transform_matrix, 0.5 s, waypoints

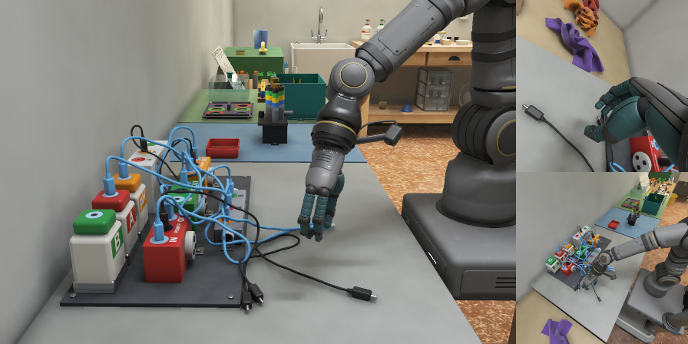R 387 225 107, 2 -3 -100, 50 87 -2, 29, tips 12 19 104, 18 60 105, 3 60 105. Base. Camera 476 863 415, 0 -94 -33, -100 0 0
matrix: -0.866 0.500 0.017 0.387 0.499 0.866 -0.030 0.225 -0.029 -0.017 -0.999 0.107; gripper: 0.029; thumb: 0.012 0.019 0.104; index: 0.018 0.060 0.105; middle: 0.003 0.060 0.105
base: 0.000 0.000 0.000

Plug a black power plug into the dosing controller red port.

matrix: -0.796 0.507 -0.332 0.338 0.466 0.862 0.199 0.237 0.387 0.004 -0.922 0.056; thumb: 0.013 0.019 0.104
